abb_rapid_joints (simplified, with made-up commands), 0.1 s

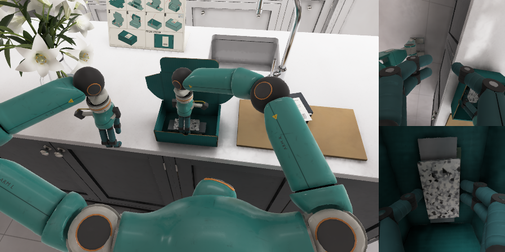R joints 119 15 -110 61 -53 69 64, 506 73 36, -2 0 -100, -99 12 2, 58, tips 0 -38 145, 12 36 146, -12 37 146. L joints 112 93 -83 124 -66 90 54, 353 285 177, 0 0 -100, 100 0 0, 30, tips 0 24 145, 12 -22 146, -12 -23 146. Torso joints 476. Base. Camera -99 15 824, 60 5 -80, 2 -100 -5
T_ROB_R: MoveAbsJ [119.2,15.4,-110.1,60.5,-52.7,68.7,64.1], v10, fine, tool0;
T_ROB_R: g_MoveTo 57.5;
T_ROB_R: Set_thumb [0.0,-38.2,144.7];
T_ROB_R: Set_index [11.5,36.1,146.4];
T_ROB_R: Set_middle [-11.5,36.8,146.2];
T_ROB_L: MoveAbsJ [112.3,92.7,-83.1,123.7,-66.3,90.0,54.2], v10, fine, tool0;
T_ROB_L: g_MoveTo 29.7;
T_ROB_L: Set_thumb [0.0,24.0,145.3];
T_ROB_L: Set_index [11.5,-22.4,146.1];
T_ROB_L: Set_middle [-11.5,-23.2,146.3];
Set_torso [475.6];
Set_base [0.0,0.0,0.0];

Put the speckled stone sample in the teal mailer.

T_ROB_R: g_MoveTo 63.2;
T_ROB_R: Set_thumb [0.0,-40.6,144.7];
T_ROB_R: Set_index [11.5,38.7,146.4];
T_ROB_R: Set_middle [-11.5,38.8,146.2];
T_ROB_L: g_MoveTo 29.9;
T_ROB_L: Set_thumb [0.0,24.3,145.3];
T_ROB_L: Set_index [11.5,-22.6,146.1];
T_ROB_L: Set_middle [-11.5,-23.3,146.2];
Set_base [0.0,-0.1,0.0];
